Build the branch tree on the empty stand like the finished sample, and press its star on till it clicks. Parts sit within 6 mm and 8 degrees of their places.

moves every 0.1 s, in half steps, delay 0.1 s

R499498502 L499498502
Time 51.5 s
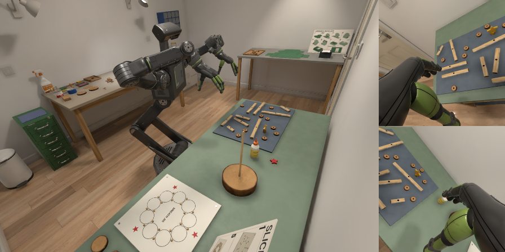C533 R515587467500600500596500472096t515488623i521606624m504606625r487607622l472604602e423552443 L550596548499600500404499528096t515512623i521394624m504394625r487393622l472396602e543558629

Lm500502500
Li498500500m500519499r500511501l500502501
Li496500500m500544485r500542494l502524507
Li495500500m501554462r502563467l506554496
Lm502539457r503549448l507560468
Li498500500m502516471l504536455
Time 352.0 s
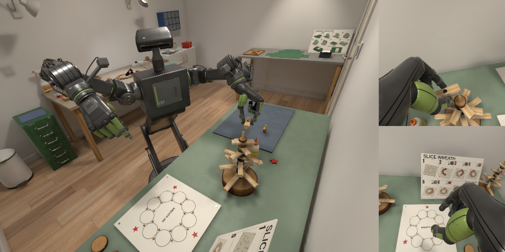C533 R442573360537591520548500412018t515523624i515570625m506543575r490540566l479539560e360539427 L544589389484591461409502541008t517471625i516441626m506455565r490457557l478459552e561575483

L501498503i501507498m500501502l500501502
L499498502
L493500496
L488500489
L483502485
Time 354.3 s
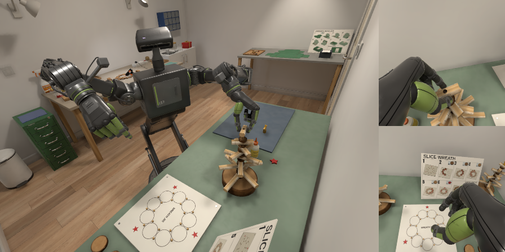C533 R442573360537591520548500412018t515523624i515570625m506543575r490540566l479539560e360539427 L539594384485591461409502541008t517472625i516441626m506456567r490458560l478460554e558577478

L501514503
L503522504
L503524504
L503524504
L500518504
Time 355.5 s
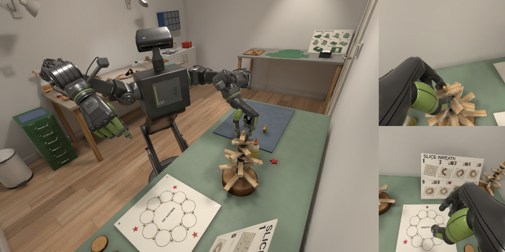C533 R442573360537591520548500412018t515523624i515570625m506543575r490540566l479539560e360539427 L539601385485591461409502541009t517473625i516440626m506456567r490458560l478460554e559581479

Lt499507499i499490499m500500502r500501502l500500501
Lt498504499m500501503r500500502l500500502
Lt498499500i499495500m500501504r500500503l500500503
Lt499497500i500499500m500501503r500500503l500500502
Li500501500m500500502l500500502
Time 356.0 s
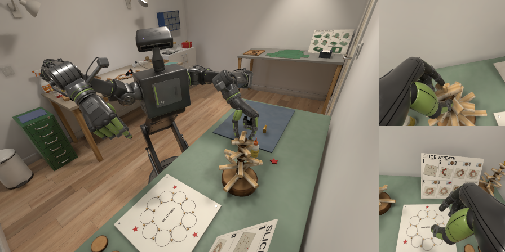C533 R442573360537591520548500413018t515523624i515570625m506543575r490540566l479539560e360539427 L539602385485591461409502541018t516477625i515431625m507457571r490459562l478460557e559581479

Lm500500502r500500502
L504492509m500499502l501500501
L508480520r500501502l501501501e509486513
L518478536500502500500
L530488556
L544508573500504500500
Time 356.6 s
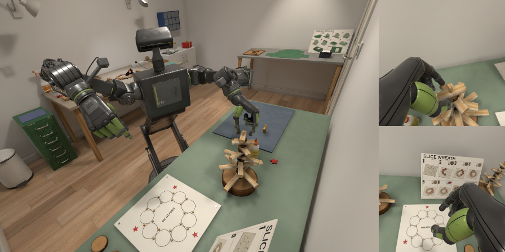C533 R442573360537591520548500412018t515523624i515570625m506543575r490540566l479539560e360539427 L541599388485591461409502541016t516475625i515431625m507457574r490460566l479461559e561579482

L554530588500506500500
L560542595500508500500e553530612
L562546599500508500500
L563546601500508500500
L562548603502508501500
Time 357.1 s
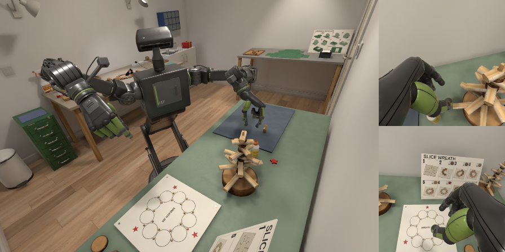C533 R442573360537591520548500413018t515523624i515570625m506543575r490540566l479539560e360539427 L555607411483591461411503546016t516475625i515431625m507457574r490460566l479461559e574586507

L560546602502508501500
L561548600500508500500
L561548600500508500500
L561546600500508500500
L561546600500508500500
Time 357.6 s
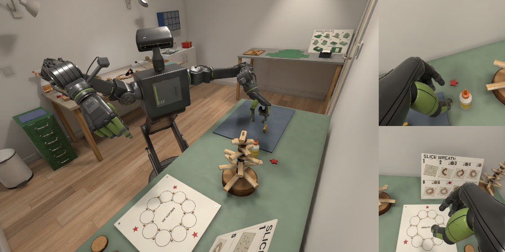C533 R442573360537591520548500413018t515523624i515570625m506543575r490540566l479539560e360539427 L571620438480591463415503553016t516475625i515431625m507457574r490460566l479461559e575590544

L561546600500508500500
L561546600499506502500
L560546599501506503500e455476580
L555548586500506500500e462484557
L546550564500506500500
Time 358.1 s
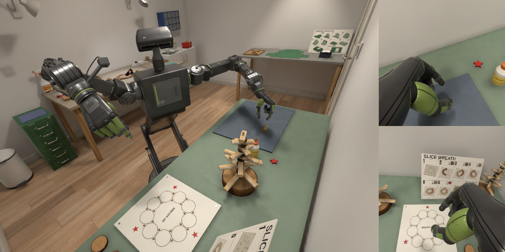C533 R442573361537591520548500413018t515523624i515570625m506543575r490540566l479539560e360539427 L588633465477591465419502558016t516475625i515431625m507457574r490460566l479461559e564584572

L534552539
L521544515
L509530500
L502512496
hold
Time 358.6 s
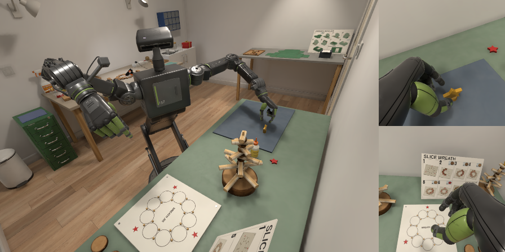C533 R442573361537591520548500412018t515523624i515570625m506543575r490540566l479539560e361539427 L596645475476591465420502560016t516475625i515431625m507457574r490460566l479461559e561583575

hold
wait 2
L498498499
L497500496
hold
hold
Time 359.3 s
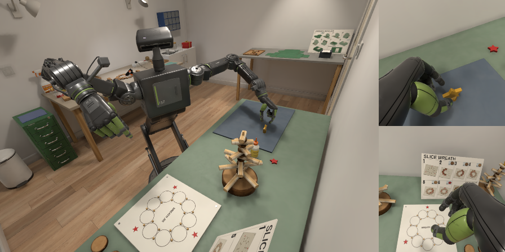C533 R442573361537591520548500413018t515523624i515570625m506543575r490540566l479539560e361539427 L596646474476591465420502560016t516475625i515431625m507457574r490460566l479461559e562583575

hold
L496508491
L493520483
L493530483
L495532488
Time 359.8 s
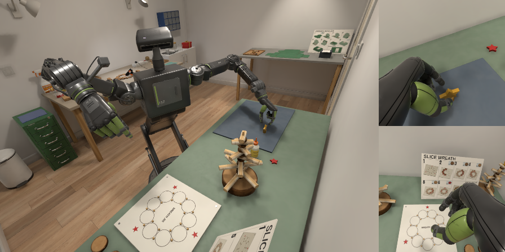C533 R442573361537591520548500412018t515523624i515570625m506543575r490540566l479539560e361539427 L595648473476591465420502560016t516475625i515431625m507457574r490460566l479461559e563584573

L497532496
L498528499
L497516501
hold
hold
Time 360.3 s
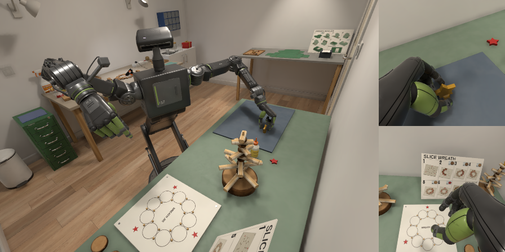C533 R442573361537591520548500412018t515523624i515570625m506543575r490540566l479539560e361539427 L595656471476591465420502560016t516475625i515431625m507457574r490460566l479461559e565585570

hold
Lt499495500i500504500
L500498500
Lt500495500i500505500
Lt500495500i500505500
Lt500495500i500505500
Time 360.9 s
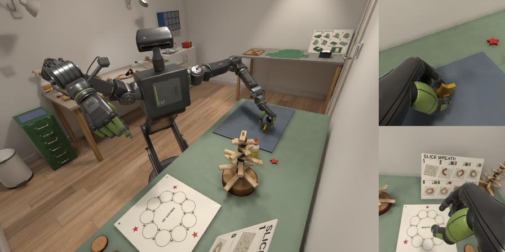C533 R442573361537591520548500412018t515523624i515570625m506543575r490540566l479539560e361539427 L595656471476591465420502560009t515471625i515435625m507457574r490460566l479461559e565585570

Lt500495500i501505500
Lt500495500i501505500
Lt500495500i501505500
Lt500495500i500505500
Lt500498499i500503499
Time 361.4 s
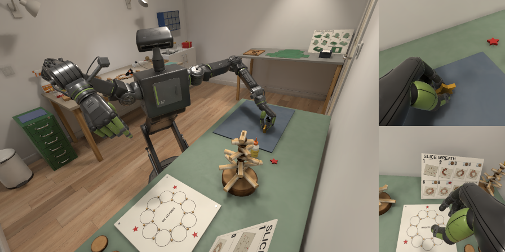C533 R442573361537591520548500412018t515523624i515570625m506543575r490540566l479539560e361539427 L595656471476591465420502560000t515463625i516442626m507457574r490460566l479461559e565585570

Lt501494497i501507497m500500499r500500499l500500499
Lt501489496i502510496m500500497r500500497l500500497
Lt501488496i502510496l501500497
Li502510496m500500497r500500497
Lm500500497r500500497l501499498
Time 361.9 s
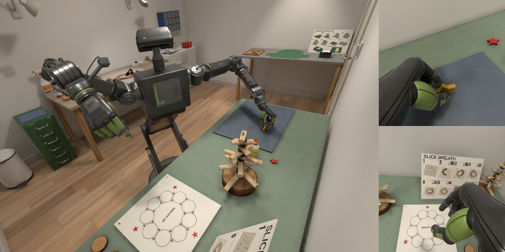C533 R442573361537591520548500412018t515523624i515570625m506543575r490540566l479539560e361539427 L595656471476591465420502560000t515462624i516444625m507457571r490460563l479461557e565585570

Lm500500497l500500498
Lm500500497r500500497l500500498
L500490500m500500497l500500498
L500474500m500500497r500499497l500499498
L496456498
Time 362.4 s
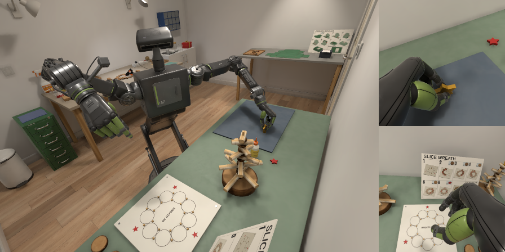C533 R442573361537591520548500412018t515523624i515570625m506543575r490540566l479539560e361539427 L595655471476591465420502560000t515462624i517444625m507456567r491460559l479460554e565585570

L491438491t502489496m500499498l500499498
L482430473m500499498r499499499
L471428452500502500500
L456430431500504500500
L448430418r500499499l500499500
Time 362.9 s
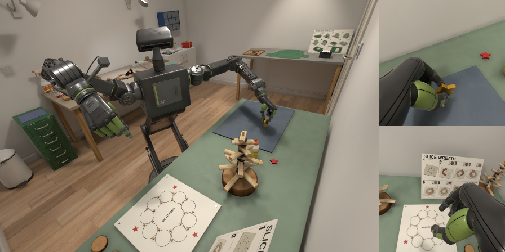C533 R442573361537591520548500412018t515523624i515570625m506543575r490540566l479539560e361539427 L591640465476591465420502561000t515462624i517444625m507455563r490459557l478459551e565585570

L443428409501504498500
L440428405
L440428405500504500500e534508401
L441428408498504499500e528494395
L441428408498506499500
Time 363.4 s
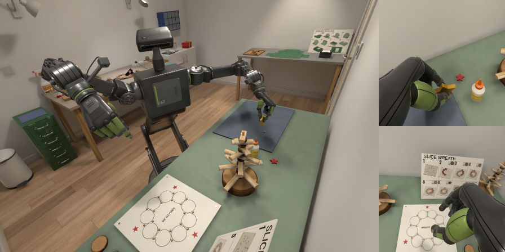C533 R442573360537591520548500412018t515523624i515570625m506543575r490540566l479539560e360539427 L577621441475591466422502563000t515462624i517444625m507455563r490458556l478458551e574589549

L443430409
L441426408500504500500
L440428409500504500500
L440428409500504500500
L440428409498504499500
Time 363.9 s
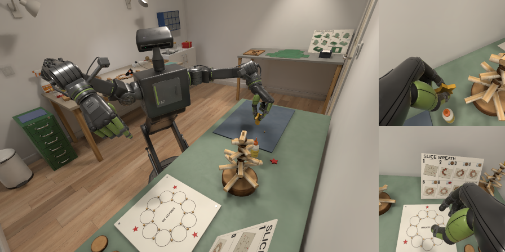C533 R442573360537591520548500412018t515523624i515570625m506543575r490540566l479539560e361539427 L561603416473591468425502566000t515462624i517444625m507455563r490458556l478458551e576585518

L442430410498504499500e464458394
L445436414498504499500e456456404
L454452427e458464423
L465474449
L482488473498500499500
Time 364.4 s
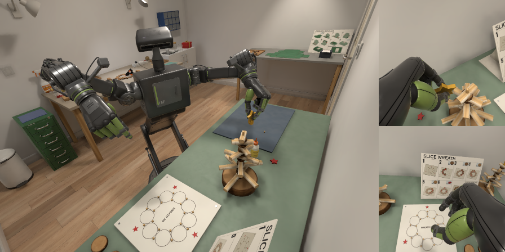C533 R442573360537591520548500412018t515523624i515570625m506543575r490540566l479539560e360539427 L546586392472591469428502569000t515462624i517444625m507455563r490458556l478458551e566575491

L495498493
hold
hold
hold
hold
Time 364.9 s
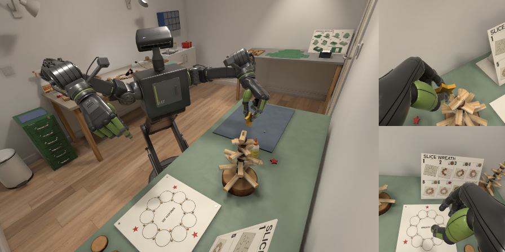C533 R442573360537591520548500413018t515523624i515570625m506543575r490540566l479539560e360539427 L544585388473591468428503569000t515462624i517444625m507455563r490458556l478458551e564574487

hold
L503498504
L502498505
L502498505
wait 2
L493500496500496500500t503490497r500499499
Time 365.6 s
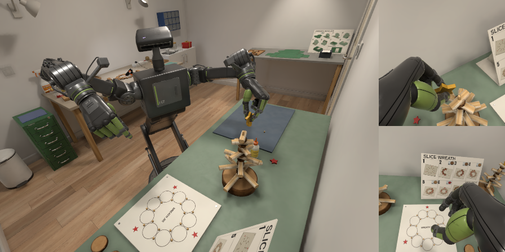C533 R442573360537591520548500412018t515523624i515570625m506543575r490540566l479539560e360539427 L544585388473591468428503569000t515462624i517444625m507455563r490458556l478458551e564574487

L484502492500494500500
L477504488500490500500
L477506488500488500500
L482508491500492500500
L488510496500496500500
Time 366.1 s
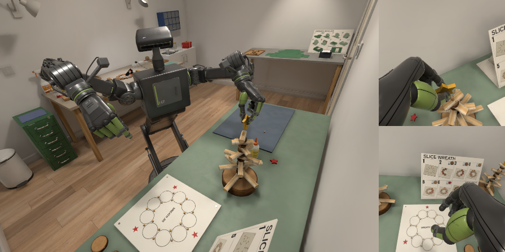C533 R442573360537591520548500412018t515523624i515570625m506543575r490540566l479539560e360539427 L540586386475591466423503564000t516462624i517444625m507455563r490457556l478458551e561573483

L496512500
L499512502500498500500
L501510503
L501508503
hold
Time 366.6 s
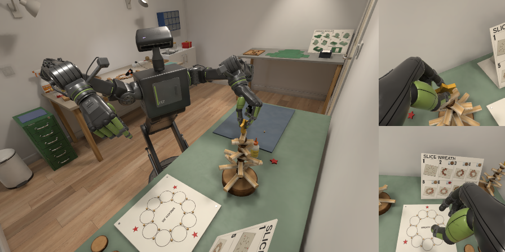C533 R442573360537591520548500413018t515523624i515570625m506543575r490540566l479539560e360539427 L538590385476591466422502562000t516462624i517444625m507455563r490457556l478458551e560575482

hold
hold
hold
L501504503
L501512503
L501518503
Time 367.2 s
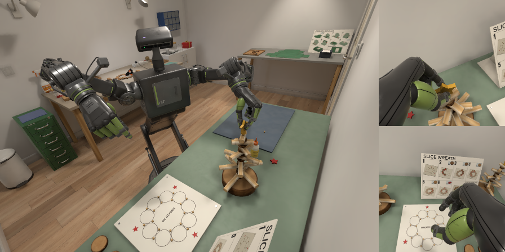C533 R442573360537591520548500412018t515523624i515570625m506543575r490540566l479539560e360539427 L538591384476591466422503562000t516462624i517444625m507455563r490457556l478458551e561575482

L501524503
L501528503
L501532503t500489497
Lt499489497
hold
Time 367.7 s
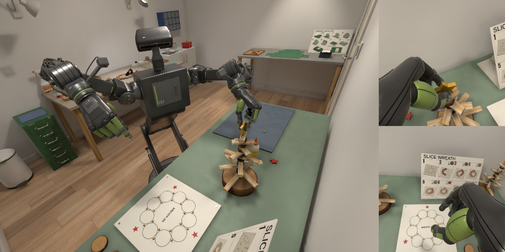C533 R442573361537591520548500412018t515523624i515570625m506543575r490540566l479539560e360539427 L539593385476590464422504562000t518462624i517444625m507455563r490457556l478458551e562577483

L500530500
hold
L500528500
L500514500t498492497i500508498e498496499
L500500500t498493497
L501496503i500507498
L501492503t500493498r500500501
L500490504t500493498i501506498m500500501l501501501
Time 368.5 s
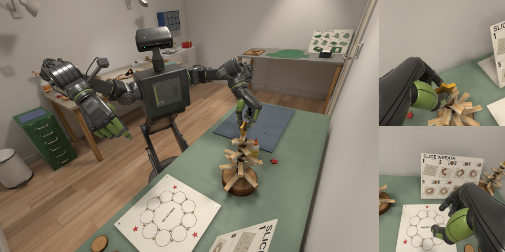C533 R442573360537591521548500412018t515523624i515570625m506543575r490540566l479539560e360539427 L538592384476591466422503562000t516463624i516444625m507455563r490457556l478458551e561575483

L500488504i501505498
L500488504t501493498m500500502r500501501
Ll500500501
Lr500500501
hold
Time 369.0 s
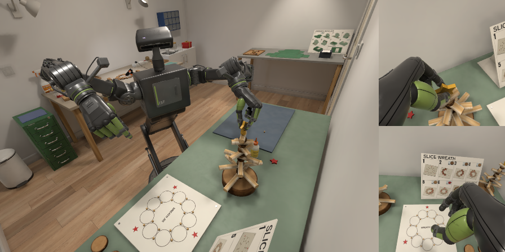C533 R442573360537591520548500412018t515523624i515570625m506543575r490540566l479539560e360539427 L538591384476591466422502562000t515463624i516443625m507456565r490458558l478459552e561575482

Lt501496499i500504499
Lt500499500i500501500
Lt500501500i500499500
Lt500503500i500497500
Lt500505500i499495500
Lt500509500i499491500m500501503r500502503l500502502
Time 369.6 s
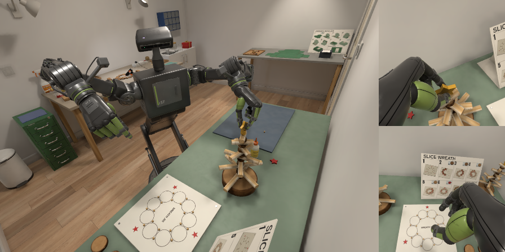C533 R442573360537591520548500413018t515523624i515570625m506543575r490540566l479539560e360539427 L538590385476591466422503562001t515465624i516441625m507455565r490458558l478459553e561575482

Lt500507500i499494500m500501504r500502504l500502503
Lr500501502l500501502
Lm499500502r500500502l501500502
Lm499500502r500500502
Lm500500502l500500502
Lm500500502r500500502l500500502
L501494503m500500502r500500502
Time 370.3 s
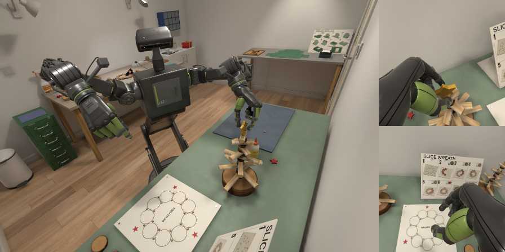C533 R442573360537591520548500412018t515523624i515570625m506543575r490540566l479539560e360539427 L538591384476591466422502562012t515473624i515434626m506457570r490460563l479461557e561575482

L501480503m500500502r500500502l500500502
L502464505m500500502r500500502
L503448517499502502500m500500502
L503440530500506500500
L510450556500512500500
